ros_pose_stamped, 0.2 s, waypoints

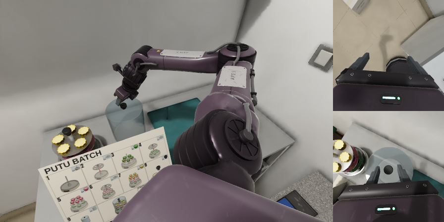R 511 -529 243, 52 -8 -85, -15 -99 0, 50. L 557 263 84, 10 0 -99, 0 -100 0, 110. Base. Head -66 45. Camera 88 -78 748, 28 -65 -71, -92 -40 0
right_pose: {position: {x: 0.5106, y: -0.5290, z: 0.2425}, orientation: {x: 0.959, y: -0.072, z: 0.274, w: 0.020}}
right_gripper: {position: 0.0497}
left_pose: {position: {x: 0.5572, y: 0.2632, z: 0.0840}, orientation: {x: -0.999, y: 0.000, z: -0.052, w: 0.000}}
left_gripper: {position: 0.1100}
base: {forward: 0.0000, left: 0.0000, turn_left: 0.000}
head: {pan: -1.157, tilt: 0.779}

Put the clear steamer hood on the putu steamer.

right_pose: {position: {x: 0.5107, y: -0.5284, z: 0.2395}, orientation: {x: 0.958, y: -0.073, z: 0.275, w: 0.021}}
left_pose: {position: {x: 0.5571, y: 0.2634, z: 0.0839}, orientation: {x: -0.999, y: 0.000, z: -0.052, w: 0.000}}
